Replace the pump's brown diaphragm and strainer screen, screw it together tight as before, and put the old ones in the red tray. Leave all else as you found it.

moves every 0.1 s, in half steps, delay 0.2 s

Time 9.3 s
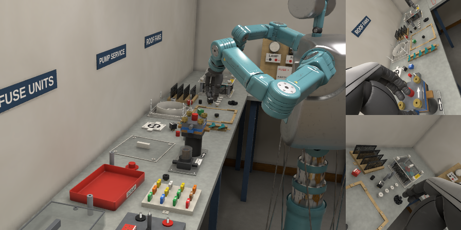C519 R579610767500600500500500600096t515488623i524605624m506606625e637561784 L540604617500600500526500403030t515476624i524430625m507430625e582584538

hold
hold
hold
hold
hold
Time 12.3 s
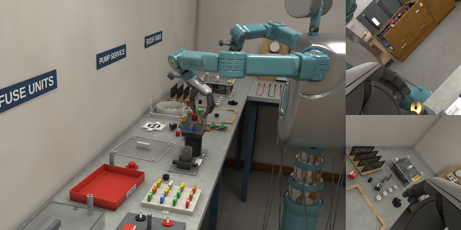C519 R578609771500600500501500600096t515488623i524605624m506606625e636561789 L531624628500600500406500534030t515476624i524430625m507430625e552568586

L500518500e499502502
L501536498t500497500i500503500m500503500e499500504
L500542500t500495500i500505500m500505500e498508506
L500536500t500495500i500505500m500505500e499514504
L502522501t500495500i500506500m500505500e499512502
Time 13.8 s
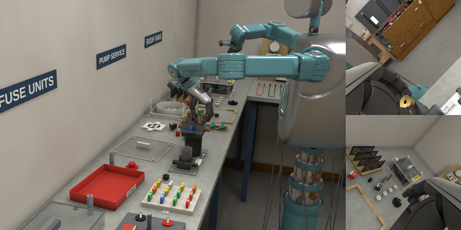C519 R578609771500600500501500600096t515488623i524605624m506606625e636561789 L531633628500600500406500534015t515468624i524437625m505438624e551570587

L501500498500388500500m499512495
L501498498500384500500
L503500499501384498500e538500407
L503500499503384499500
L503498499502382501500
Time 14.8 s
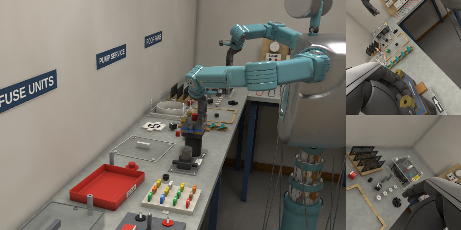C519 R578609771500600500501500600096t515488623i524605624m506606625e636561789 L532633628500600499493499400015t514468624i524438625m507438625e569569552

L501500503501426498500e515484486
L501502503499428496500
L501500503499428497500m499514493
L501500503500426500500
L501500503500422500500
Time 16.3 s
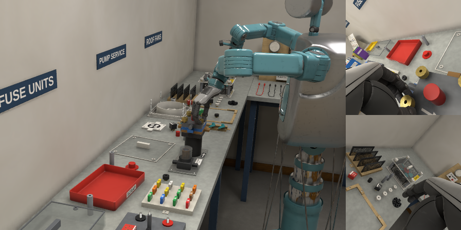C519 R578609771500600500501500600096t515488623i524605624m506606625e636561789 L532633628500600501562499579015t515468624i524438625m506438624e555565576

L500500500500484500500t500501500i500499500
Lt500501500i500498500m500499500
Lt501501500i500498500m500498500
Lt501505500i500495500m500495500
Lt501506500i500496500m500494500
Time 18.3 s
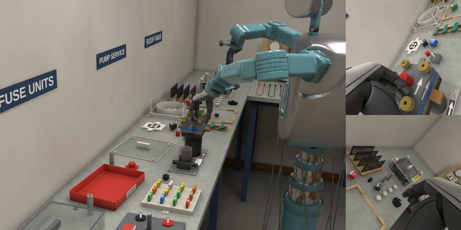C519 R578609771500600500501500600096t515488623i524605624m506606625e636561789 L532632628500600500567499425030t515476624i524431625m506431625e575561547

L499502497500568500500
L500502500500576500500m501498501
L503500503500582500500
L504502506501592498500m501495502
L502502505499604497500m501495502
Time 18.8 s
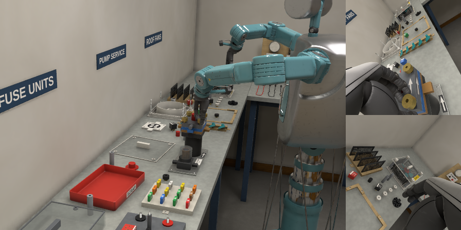C519 R578609771500600500501500600096t515488623i524605624m506606625e636561789 L531632627499600500510500400028t515476624i524431625m506435624e573564548

L499502502500614500500e441510579
L500502500500616500500m500500499
L500502500500616500500m499501499
L499504502497616501500e456504597
L499502502497616501500
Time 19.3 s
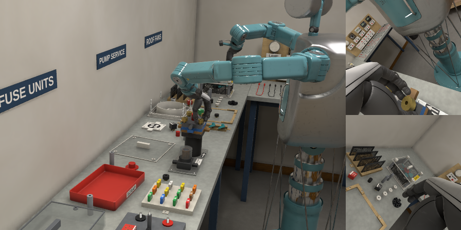C519 R578609771500600500501500600096t515488623i524605624m506606625e636561789 L532632628500600501424501435030t515476624i524431625m507430625e560568564

L500502500497616501500e473496586
L500502500497602501500t500496500i500504500m500504500
L498500499497566501500t500495500i500505500m500505500
L498500499497532501500m500505500
Lt500496500i500505500m500505500
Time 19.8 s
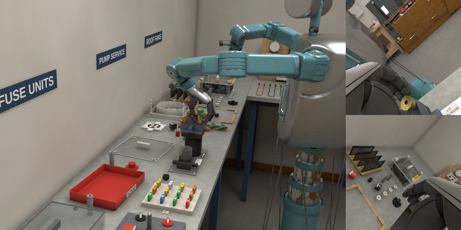C519 R578610771500600500501500600096t515488623i524605624m506606625e636561789 L532633628500600501403500526026t515474624i524433625m506432625e552568586

L501500498500502500500t500496500m500504500
Lt500499500i499500500m500501500
Lt501493498i499502499m500502499
L500502500500498500500t501487496i499505498m500504497
L500502500500462500500t501486496i499506498m500506497e503498484
L501500498500418500500t501486496i499507498m500507497
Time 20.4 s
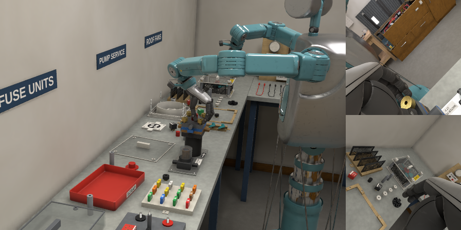C519 R578609771500600500501500600096t515488623i524605624m506606625e636561789 L531633628500600500406500534019t515471625i524437625m506437626e551568588

L501500498500392500500t501488497i499506499
L503500499500386500500t501491498i499504499m500505499e527500416
L502500501500384500500t502489497i499504499
L500500500500384500500t502488497i499505499m499506498e545492405
L501500498502384501500t502486496i499505498m499507497
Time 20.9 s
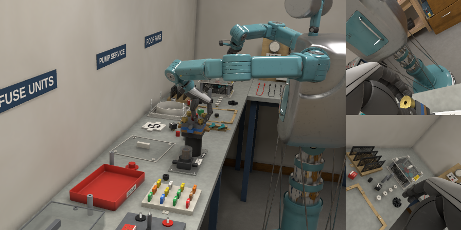C519 R578609771500600500501500600096t515488623i524605624m506606625e636561789 L531633628500600500406500466017t514470624i524438625m507437625e555569575

L503500499500386500500t502488496
L500500500500394500500t502487496i499506498e554488430
L500500500500402500500
L500500500502410501500
L500500500502418501500e529478472
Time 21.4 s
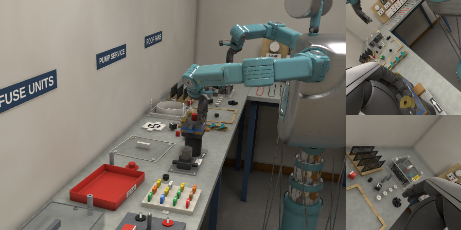C519 R578609771500600500501500600096t515488623i524605624m506606625e636561789 L532633628500600499481499402016t515469624i524438625m506437625e568566553

L500502500501426498500e520486484
L500502500499428497500e515508488
L502500501499426497500e507526492
L500500500500422500500
L500500500500416500500
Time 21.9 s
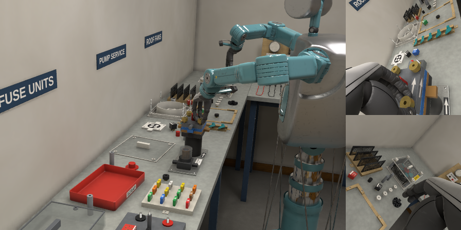C519 R578610771500600500501500600096t515488623i524605624m506606625e636561789 L532633628500600500551500414016t515469624i524438625m506437625e576564545

L500500500500404500500
L499500502500394500500
L499500502498388499500e432498582
L500500500498384499500
L500500500498384499500e437502603
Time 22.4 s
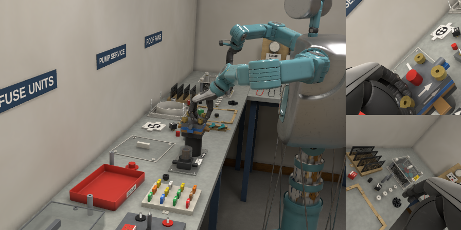C519 R578609771500600500501500600096t515488623i524605624m506606625e636561789 L532633628500600501597500477016t515469624i524438625m506436625e569568551

L500500500498384499500
L500500500496384499500e457484606
L500500500496390499500t502491498i499504499m500506498e470458593
L500498500498422499500t500497499i500502499m500502499e484460564
L502498501500460500500t500501500i500499500m500499500e495476534
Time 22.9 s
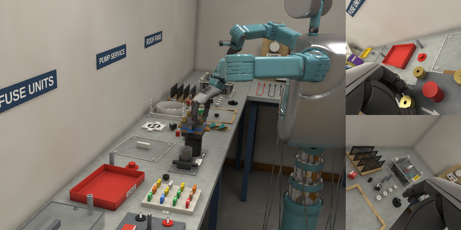C519 R578609771500600500501500600096t515488623i524605624m506606625e636561789 L532633628500600501569499572016t515469624i524438625m506437625e555567576

L502500501500484500500t500501500i500499500m500499500
Lt500502500i500498500m500498500
Lt500502500i500498500m500498500
L500500500t500504500i500496500m500496500
Lt500503500
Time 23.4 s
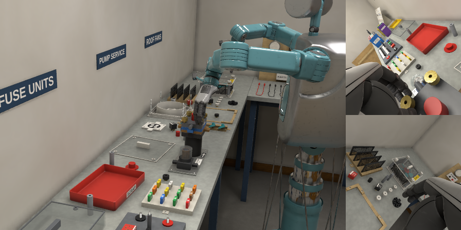C519 R578609771500600500501500600096t515488623i524605624m506606625e636561789 L532632628500600500537500593020t515471624i524436625m506434625e552561585

Li500497500m500499500
L500500500500526500500t500501500
L500498500500570500500t500501500m501500500
L501498498500602500500m500499500e521480431
L501496498502614501500t500501500
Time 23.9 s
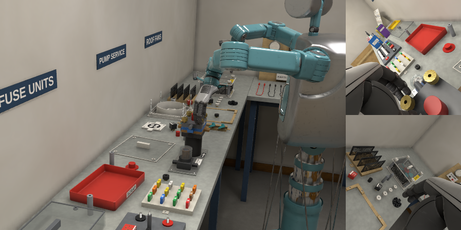C519 R578609771500600500501500600096t515488623i524605624m506606625e636561789 L532633628500600500543500590028t515474624i524432625m506431625e553561584

L501498498502614501500e544488401
L500496500500614500500
L503498499500616500500
L503500499500616500500
L499500497502606501500
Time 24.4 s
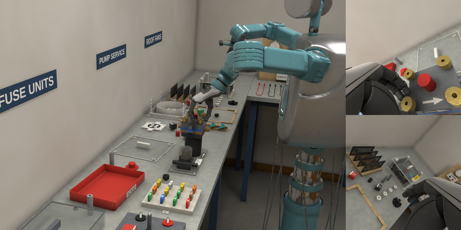C519 R578609771500600500501500600096t515488623i524605624m506606625e636561789 L532632628500600500599500514029t515475624i524431625m506430625e562558563

L499500497503592499500
L498500499503580499500
L496500499500574500500
L496500499499570502500e501506498
L496498499499568502500e497520501
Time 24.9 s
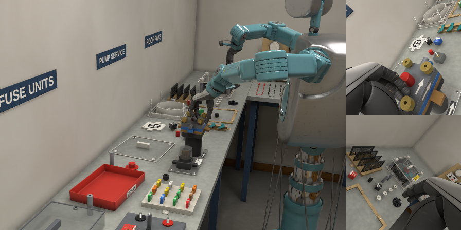C519 R578609771500600500501500600096t515488623i524605624m506606625e636561789 L532632628501600500572499430029t515475624i524431625m506430625e575561546

L499500497500568500500
L500502500501574498500
L501502503500582500500
L502502505500592500500m501496501
L501500503500604500500m501496501e447512562
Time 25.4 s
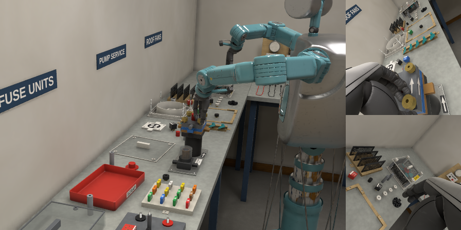C519 R578609771500600500501500600096t515488623i524605624m506606625e636561789 L531632627500600500517500402027t515475624i524431625m506434624e573564547

L501500503498612499500
L499500502500616500500m500501500
L500504500498616499500m500501500e445506598
L500504500498616499500
L500502500497618501500e463500595
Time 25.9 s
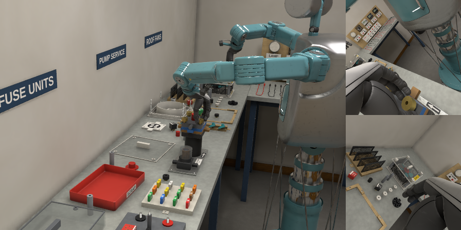C519 R578609771500600500501500600096t515488623i524605624m506606625e636561789 L531632628500600501431500427029t515475624i524431625m507430625e560568564

L500502500497618501500
L498502499497602501500t500497500i500504500m500505500e483490568
L498502499497566501500t500496500i500505500
L498500499497532501500m500505500
Lt500497500i500505500m500505500
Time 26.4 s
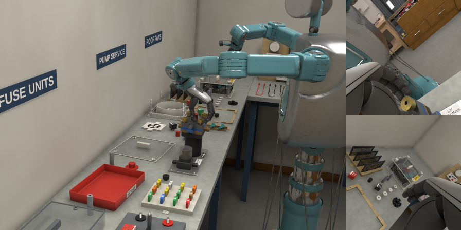C519 R578609771500600500501500600096t515488623i524605624m506606625e636561789 L531633628501600501402500520028t515475624i524432625m507432625e552568586

Lt500497500m500500499
Lt500497500m500500499
Lt500499500m500503499
L500500500500498500500t501494499i499503499m499507499
L500500500500462500500t501492498i498505498m499508498
L500500500500418500500
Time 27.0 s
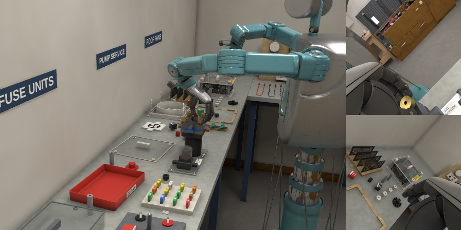C519 R578609771500600500501500600096t515488623i524605624m506606625e636561789 L531632628500600500406500534019t515470624i525438626m507435625e551567588

L499500497502392501500t501490497i499506498m500507497e518502430
L499500497502386501500t501488496m500508497
L500500500500384500500t501487496i499507498m500509497
L500500500500384500500e545494405
L501500498500384500500
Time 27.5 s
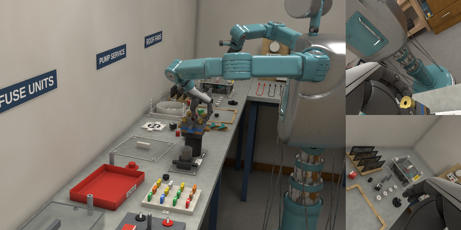C519 R578609771500600500501500600096t515488623i524605624m506606625e636561789 L531632628500600500406500466016t515469624i524439625m506437626e555568575

L499500497500384500500
L499500497502390501500e558488425
L499500497502400501500
L499500497500410500500
L501500498500418500500e528480474
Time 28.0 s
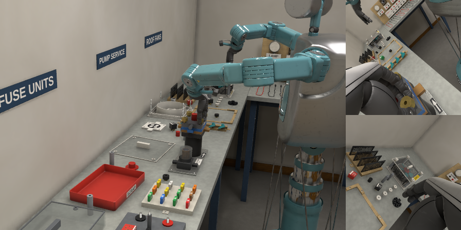C519 R578610771500600500501500600096t515488623i524605624m506606625e636561789 L532632628500600499481499402016t515469624i524439625m507437626e568566553

L501502498500426500500
L500502500500430500500
L503500499500426500500
L501500498499422502500
L500500500498418499500e486534510
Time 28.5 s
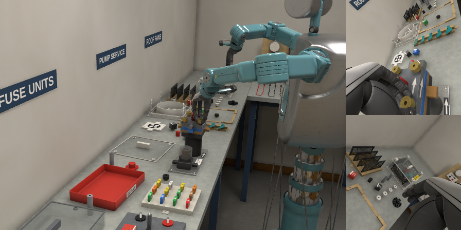C519 R578609771500600500501500600096t515488623i524605624m506606625e636561789 L532632628501600500551500414016t515469624i524439625m507437626e575562546

L500500500498406499500
L500500500500394500500
L500500500499388502500e435500577
L500500500499386502500
L500500500500384500500e438500599
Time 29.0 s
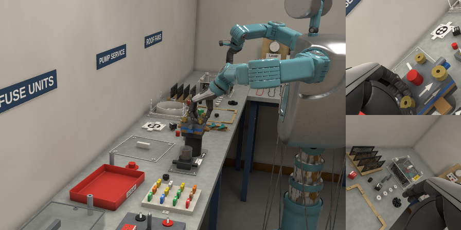C519 R578609771500600500501500600096t515488623i524605624m506606625e636561789 L532632628501600500597499477016t515469624i524439625m507437626e569567552

L500500500500384500500
L500500500498384499500e459482600
L500500500498392499500t500490498i499505499m499507498e471456596
L500498500498424499500t500497499i500502499m500502499e485460562
L500498500500458500500t500501500i500499500m500499500e495476534
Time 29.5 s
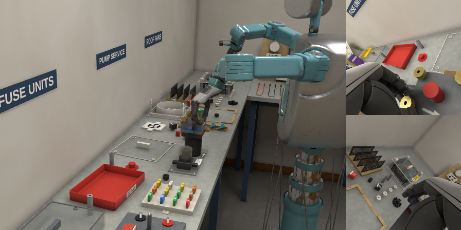C519 R578609771500600500501500600096t515488623i524605624m506606625e636561789 L531632628500600501569499572016t515469624i524439625m507437626e555567576

Li500499500
L500500500500496500500t501502500i500498500m500499500
Lt500502500i500498500m500498500
Lt500505500i500494500m500494499
Lt500503500m500495499
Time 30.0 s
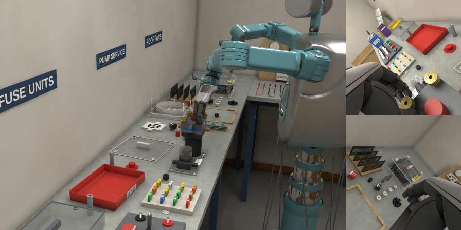C519 R578609771500600500501500600096t515488623i524605624m506606625e636560789 L531632628500600500537500593020t515471624i524437625m507435626e553561585

Lt500502500m500497499
L501500498500524500500
L501498498500570500500t500501500m500501500
L501498498502602501500
L502496501502614501500e532482418
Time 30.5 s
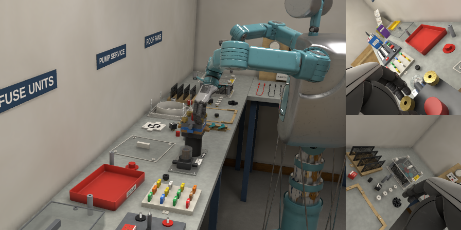C519 R578609771500600500501500600096t515488623i524605624m506606625e636560789 L531632628500600500543500590029t515475624i524431625m507430625e553561584

L502498501500614500500
L502498501500614500500e552498397
L503498499500616500500
L501498496500616500500e570524401
L499500497500606500500
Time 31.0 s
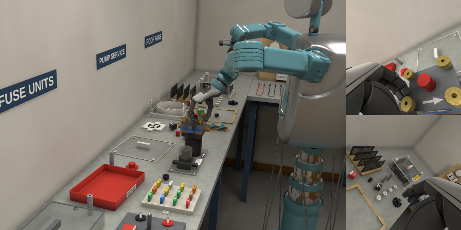C519 R578609771500600500501500600096t515488623i524605624m506606625e636561789 L532632628500600500599500514030t515476624i524431625m507431625e562558563

L499500497503592499500
L498500499503582499500
L498500499502574501500
L496500499500570500500
Re500498500 L496500499500566500500e495514502
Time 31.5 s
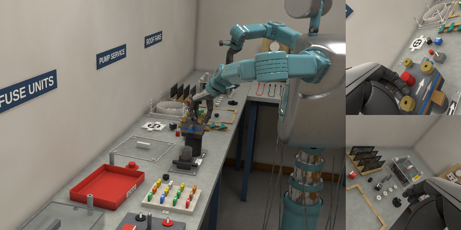C519 R578609771500600500501500600096t515488623i524605624m506606625e636561789 L532632628501600500571499430030t515476624i524431625m507431625e575561546

L498500499499568502500
L501502498500574500500
L501500503500582500500
L502500505500592500500m500496501
L501500503500604500500e447512562
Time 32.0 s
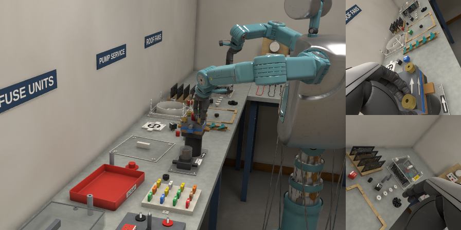C519 R578609771500600500501500600096t515488623i524605624m506606625e636561789 L531632627500600500517500401028t515476624i524431625m506433625e573564547

L502502501498612499500
Re500506500 L502502501500616500500m500501500e442506590
L501504503498616499500m500501500
L499502502498616499500
L500504500497618501500e463500595
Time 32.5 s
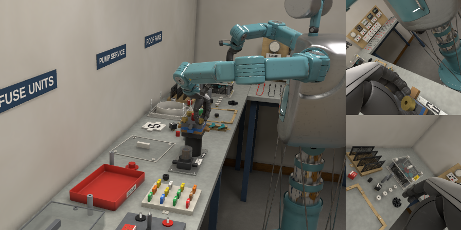C519 R578609771500600500501500600096t515488623i524605624m506606625e636561789 L532632627500600501431500427030t515476624i524431625m506430626e560568564

L498504499497618501500
L498502499497602501500t500497500i500505500m500505500
L500502500497566501500t500496500e490494541
L500500500497532501500i500505500m500506500
Lt500497501i500504500m500505500
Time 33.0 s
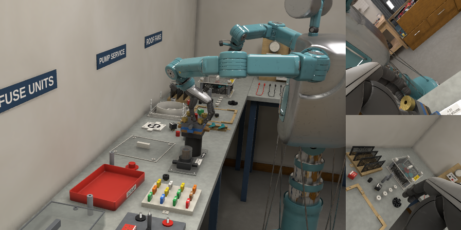C519 R578609771500600500501500600096t515488623i524605624m506606625e636561789 L531632628501600501402500520028t515475624i524432625m506432626e552568586

L499500497500502500500t500497501m500501500
Lt500496500
Lt500496498i499503499m500504498
Lt501492497i499505498m500508497
Lt501492497
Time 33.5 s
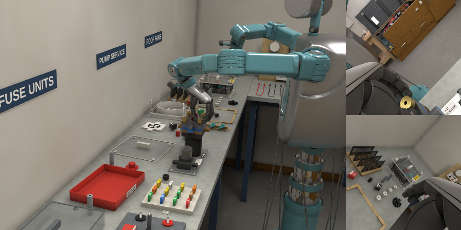C519 R578609771500600500501500600096t515488623i524605624m506606625e636561789 L531632628500600500406500534019t515470625i524438626m506436626e551567588

L500500500500482500500t501490497i499506498m500508497
L498500499499440502500t501488497
L498500499499402502500t501489497e513502443
L499498497500386500500t502492498i499504499
L499498497500384500500t502490497
L499500497500384500500t502489497i499506499m499508497e541496406
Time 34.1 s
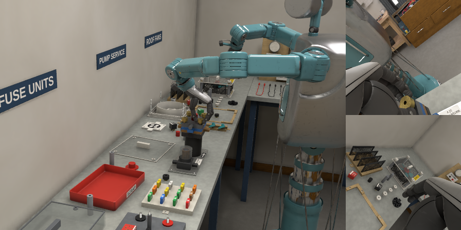C519 R578609771500600500501500600096t515488623i524605624m506606625e636561789 L531633628500600500400500497016t514469624i524439625m507437626e553568582

L501500498502384501500t502488497i498506498m499509497
L501500498502384501500i498507498e557488407
L501500498502386501500
L499500497500394500500
L499500497500404500500e544482452
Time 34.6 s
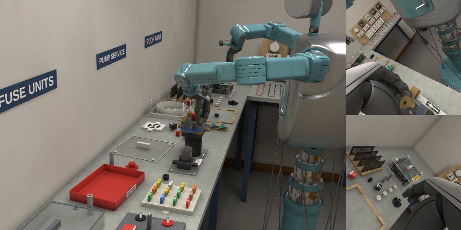C519 R578609771500600500501500600096t515488623i524605624m506606625e636561789 L532633628500600499453499412016t515469624i524439625m506437626e564567558

L501500498502414501500
L501500498502424501500
Re501500498 L500500500500428500500e518500483
L502500501500428500500
Re499500502 L502500501500424500500e504524495
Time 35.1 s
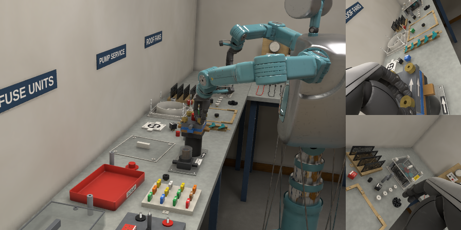C519 R578609771500600500501500600096t515488623i524605624m506606625e636561789 L532632628500600500533500406016t515468624i524438626m506437626e574563546

L500500500500420500500
L500500500500412500500
L500500500500400500500
L500500500499392502500
L500500500499386502500e432496587
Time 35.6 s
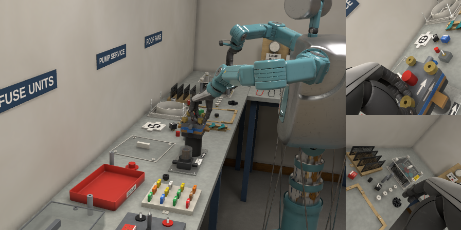C519 R578609771500600500501500600096t515488623i524605624m506606625e636561789 L532632628501600500587499450016t515469624i524438625m506437626e573567547

L500500500500384500500
L500500500500384500500
L499500502498384499500e453496600
L500500500498384499500e464464598
L500498500498406499500t500494498i499503499m500504498e479454580
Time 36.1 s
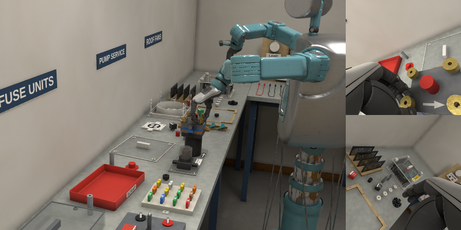C519 R578609771500600500501500600096t515488623i524605624m506606625e636561789 L532632628500600501588499548016t515469624i524439625m506438626e558568568

L500498500498442499500t501500500i500499500m500501500e491470545
L500500500500474500500t500501500m500499500
Lt501502500i500499500m500499500
L500500500500498500500t500502500i500498500m500498500
Lt500503500i500497500m500497500
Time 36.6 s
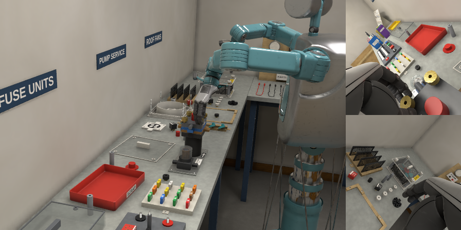C519 R578610771500600500501500600096t515488623i524605624m506606625e636561789 L532632628500600500538500592019t515471624i524437626m506437626e552562585

Lt500504500i500493500m500494499
Li500495500m500496499
Lm501498500
L500500500500502500500
L500498500500534500500e506486483
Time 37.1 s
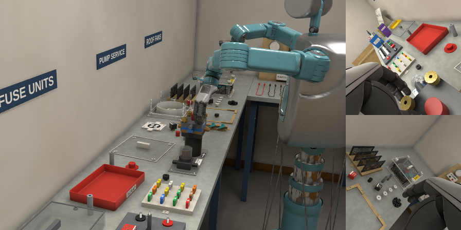C519 R578609771500600500501500600096t515488623i524605624m506606625e636561789 L532632628500600500537500593029t515475624i524431626m506431625e552562585

L500498500500578500500
L501498498500606500500e524480430
L501498498502614501500
L500496500502614501500e544488401
L503496499500614500500
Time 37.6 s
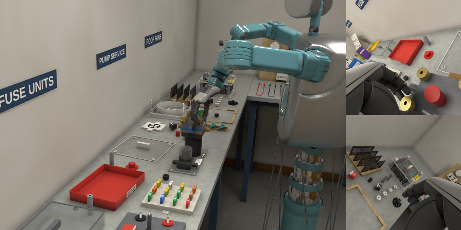C519 R578609771500600500501500600096t515488623i524605624m506606625e636561789 L532632628500600500575500566030t515475624i524430626m507431626e555559577

L504498499500616500500
L503500499500616500500
L499500497500604500500
L497500497501588498500
L498500499503578499500
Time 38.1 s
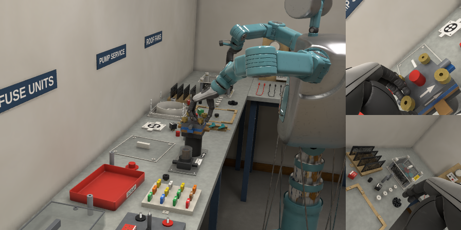C519 R578609771500600500501500600096t515488623i524605624m506606625e636561789 L532632628500600499595500468030t515475624i524430626m507431626e570560552

L498498499502574501500
Re500498500 L496498499500570500500e501512496
L496500499500568500500
L501502498500572500500
L500500500500578500500
